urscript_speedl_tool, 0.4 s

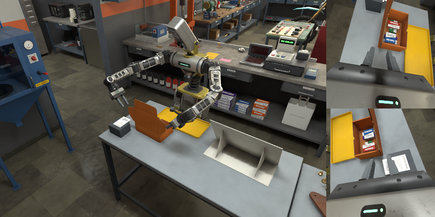R -310 881 1371, 54 72 -43, -62 0 -78, 34. L 18 881 1109, -54 72 44, 63 0 78, 34. Base. Camera 1883, -2 56 83, 100 3 0

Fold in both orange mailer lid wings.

speedl(in_tool([0.005, -0.002, 0.135, 0.00, 0.00, -0.03]), a=5) # right
rq_move(181) # right
speedl(in_tool([-0.002, 0.009, 0.127, 0.04, -0.01, -0.01]), a=5) # left
rq_move(186) # left
set_base([0.000, 0.000, 0.000])
